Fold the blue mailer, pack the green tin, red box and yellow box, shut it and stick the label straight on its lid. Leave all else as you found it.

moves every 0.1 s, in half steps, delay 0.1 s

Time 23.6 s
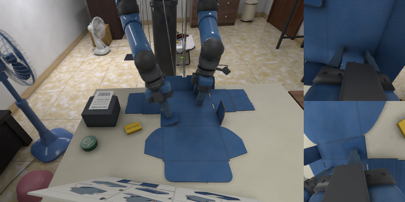C540 R503623373532591473406534502000e466547463 L537627398487599500505500600064e557556476

R485462506498480506500
R485462511498476506500
R484466544498466509500
R479472577497456510500
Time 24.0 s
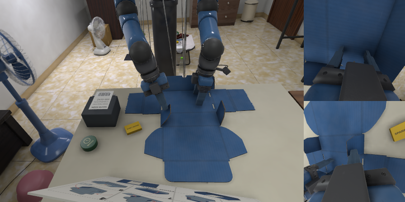C540 R500614379532592477406529483000e463551469 L537627398487599500505500600064e557556476

R460488587495448512500
R440500580495444512500
R426508571495444512500
R422512565494446513500
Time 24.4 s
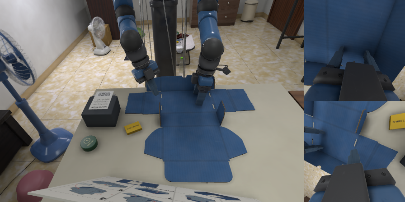C540 R488612397531594486419519445000e458557484 L537627398487599500505500600064e557556475

R426514569496444515500
R437514575496442515500
R457514582496442515500
R476514587496442515500
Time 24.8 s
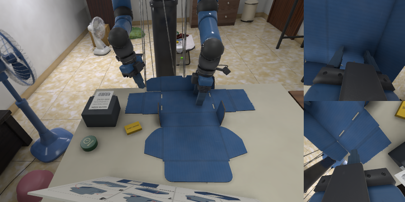C540 R474615414526596494448508415000e455560497 L537627398487599500505500600064e557556475

R496514585494442513500
R516514580494444513500
R549514565495454512500
R569512548498466509500
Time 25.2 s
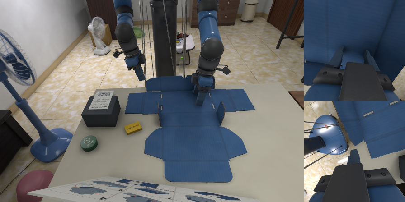C540 R479617432517598498486500401000e454561512 L537627398487599500505500600064e557556475

R547508524499480504500
R517504504
hold
hold
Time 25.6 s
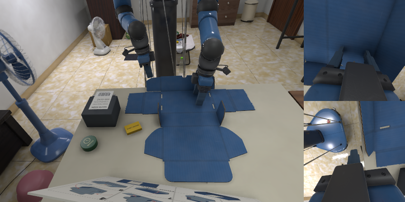C540 R485618436515599499495499400000e453561513 L537627398487599500505500600064e557556475

hold
hold
R502502494
R501502493
hold
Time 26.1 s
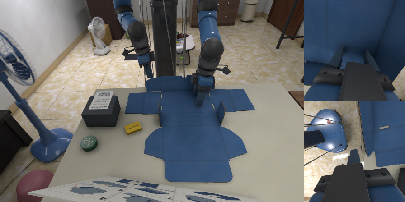C540 R485618435516599499495499400000e453561512 L537627398487599500505500600064e557556475

hold
R501502496
hold
R501516496
R500544494503500500500
R496550468
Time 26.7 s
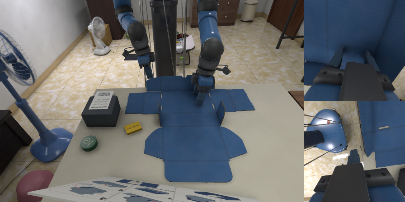C540 R485621435516599499495500400000e454561512 L537627398487599500505500600064e557556475

R491528411
R495508388
R508502413
R525502445
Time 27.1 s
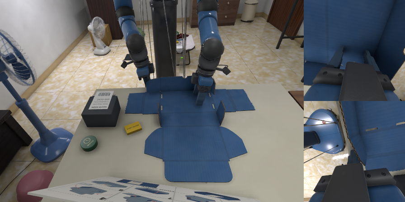C540 R484626418516599500495501400000e458560494 L537627398487599500505500600064e557556476

R537500463
R533500465
R518502457
R515502458
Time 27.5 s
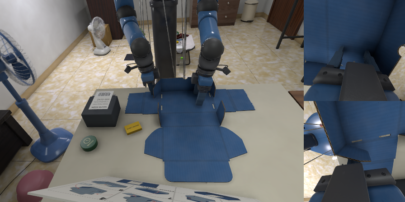C540 R490626410516599500495501400000e461557485 L537627398487599500505500600064e557556475

R526500472
R539500491
R542502509
R540502521
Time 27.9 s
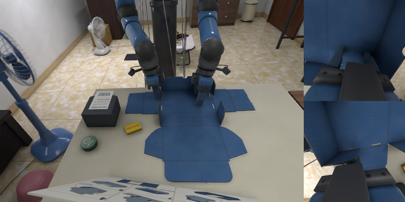C540 R497626406516599500495501400000e464556481 L537627398487599500505500600064e557556476

R538502530
R537502537
R533502541
R526500535
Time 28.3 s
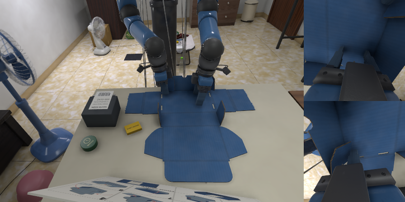C540 R505626413515599499494500400000e464558487 L537627398487599500506500600064e557556476

R514498520 L499520502
R498498496
R477498468
R458498451
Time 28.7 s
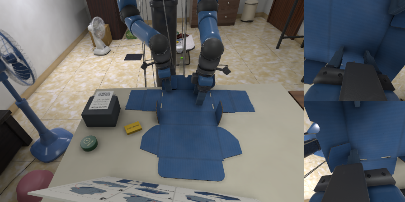C540 R506626415516599499494500400000e464558487 L537627399487599501506500600064e557556476

R446500452
R442502466
R443498483
R449494480496500505540
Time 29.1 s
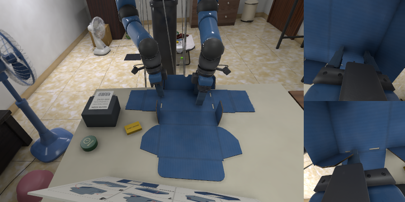C540 R494626407516599500495501400000e462557483 L537627399487599501506500600064e557556476

R460492451487500512540
R471492426479502519540
R475492418478502520540
R478492421480502517540
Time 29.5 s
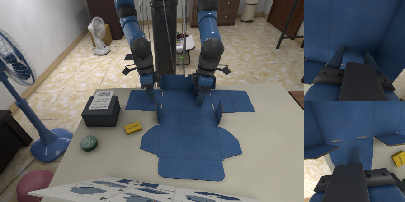C540 R485624396506599489494489401008e462555478 L537627399487599501506500600064e557556476

R486494427485500511540
R495496435492500506540
R499496439497500503540
R508498444500500500535
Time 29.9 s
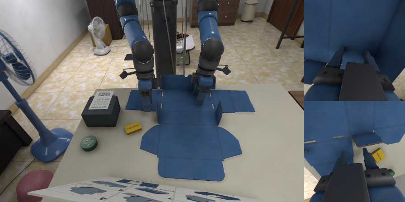C540 R483622381499598480495480402066e465550467 L537627399487599501506500600064e557556476

R523498451
R538500464
R550500482
R543502492
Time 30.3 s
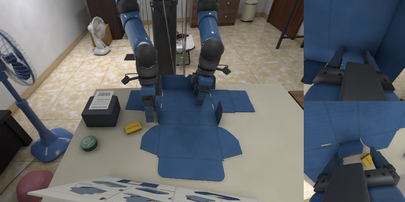C540 R489621372499598480495480402094e469544458 L537627399487599501506500600064e557556476

R524502497
hold
hold
hold
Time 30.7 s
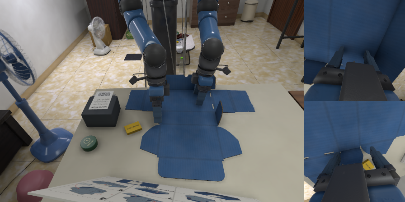C540 R493621372499598480495480402094e471543457 L537627399487599501506500600064e557556476

hold
hold
R500504497
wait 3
R495500512500508500500
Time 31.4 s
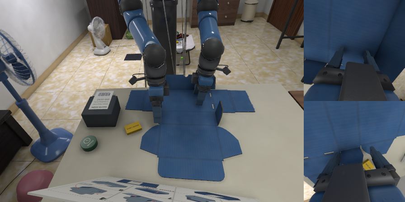C540 R493621372499598480495480402094e471543457 L537627399487599501506500600064e557556476

R492498525500514500500
R494500519
hold
hold
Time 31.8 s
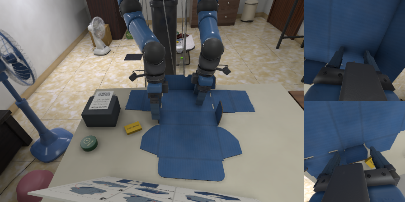C540 R492620376498598479489479403094e469546462 L537627399487599500506500600064e557556476

hold
hold
hold
R500502506
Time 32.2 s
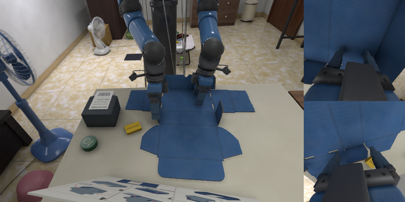C540 R492621376498598479489479403094e469546462 L537627399487599501506500600064e557556476

R501500517
R503488521504502501500
R503474521508502499500
R502470528514500499500
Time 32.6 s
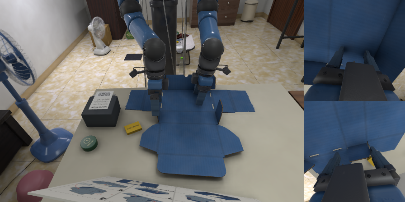C540 R492617380498598482488481402094e469549466 L537627399487599501506500600064e557556476

R503468537520498498500
R507470545525500498500
R504478554531500497500
R505484559534500497500
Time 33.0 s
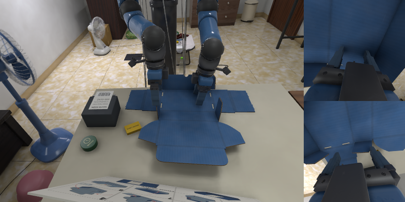C540 R493608388500600496488496401094e469549466 L537627399487599501507500600064e557556476

R506490560534500497500
R506502558528500498500
R504510551523500498500
R503516542520498498500
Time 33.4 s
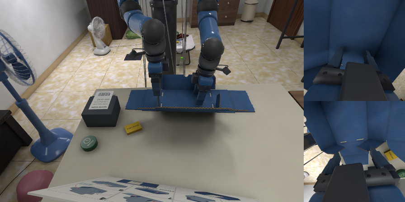C540 R495605400502599512488512401094e468550468 L537627399487599500507500600064e557556476

R501520533517500499500
R502526520503500500500
R502530507487500502491
R501532498485500503500
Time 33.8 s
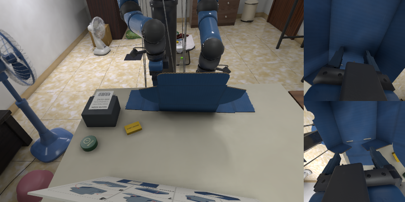C540 R495607405501600509488509401093e467553473 L537627399487599500507500600064e557556475

R500530494487500502471
R500532494493500502500
R498538496496498502460
R497538497496498502463
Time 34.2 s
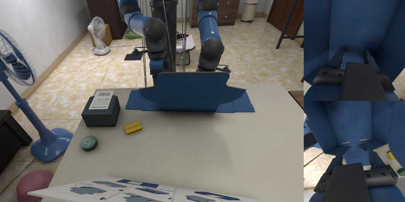C540 R496609402500600501488501401064e467554476 L537627399487599500507500600064e557556475

R498536499499500502460
R498534499502500501470
R497532497 L500512500
R498526496 L500476500
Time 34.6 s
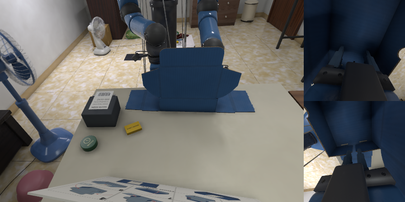C540 R495612402500600500489500401016e467554477 L537627399487599501506500600064e557556476

R498526499 L500432500500498503460
L504404498499496502460
L515406504497492500460
L541430511483476501500
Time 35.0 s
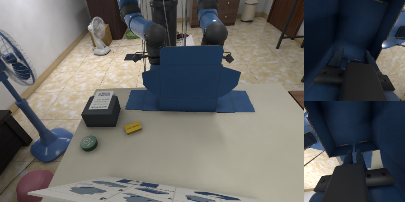C540 R495613402500600499489499401015e467554477 L538609400486599498503502600052e558557479

R498524499 L567456517472460502460
L578474511472450505463
L576486497479444506500
L572498480491442508500
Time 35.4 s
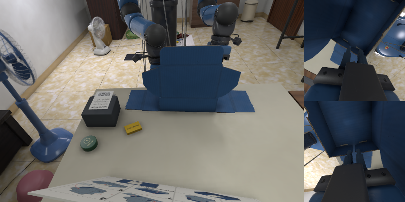C540 R495613402500600499489499401015e467554476 L554601402488596474467521592012e562561495

L568508469498440512500
L564516465500440513500
L564522468504440511500
L570530476512442508500
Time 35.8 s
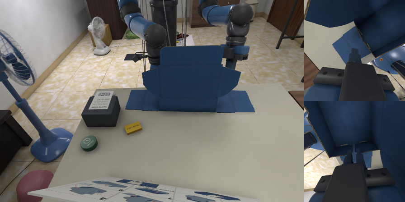C540 R495613402500600499489499401015e467554476 L569604396492595469428516568000e564560492

L576540481519444506500
L579552491527444505500
L578558495530446505500
L571562487531450503500
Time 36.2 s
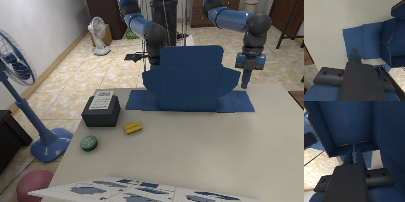C540 R495613402500600499489499401015e467554476 L586614394498599485406503533000e568557480

L562560479531454500500
L538538483520472498500
L512514492507490498500
hold
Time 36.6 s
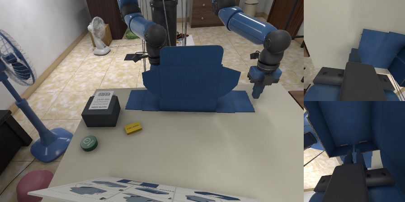C540 R495613402500600500489500401015e467554477 L595623391500600500401500511000e573552467

hold
hold
hold
L500506494
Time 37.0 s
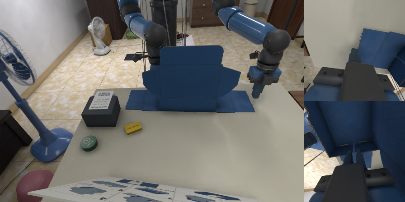C540 R495613402500600499489499401015e467554476 L594622391500600499401500511000e573552467

L498506493
L498504493
hold
hold
L501520496502502501500
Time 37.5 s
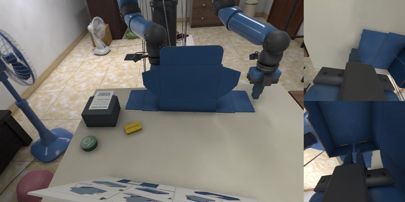C540 R495613402500600499489499401015e467554476 L594623391500600499401500511000e573552467

L503536497
L501530496
L501516496501500498500
L501508496
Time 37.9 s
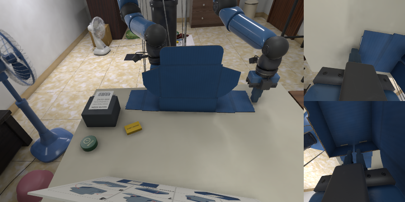C540 R495613402500600499489499401015e467554476 L594628391500600500401500512000e573551465

L498506496
L490508497
L483508499
L486508498
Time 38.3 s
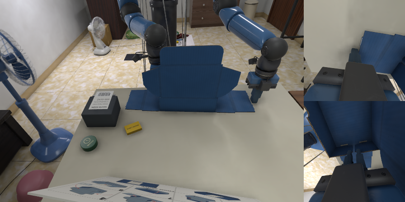C540 R495613402500600499489499401015e467554476 L594628391501600500401501512000e573551465

L491506498
L491494498
R498524499 L488478498502500504500
L486468498501500508500
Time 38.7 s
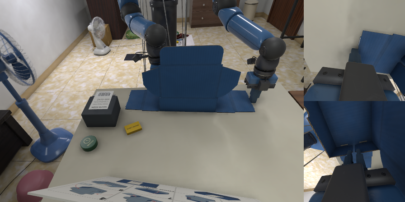C540 R496613402500600500488500401015e467554476 L593627391501600500401501512000e573551466

L480468499503500515500
L477470499505500522500
L473474498504500529500
L467478498504500532500
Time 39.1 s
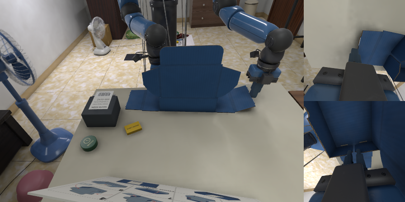C540 R496613402500600499488499401015e467554476 L591619391489599501401489512000e574551465

L463482500505500531510
L459490502504500527500
L456498502503500521528
L457504501503500518500
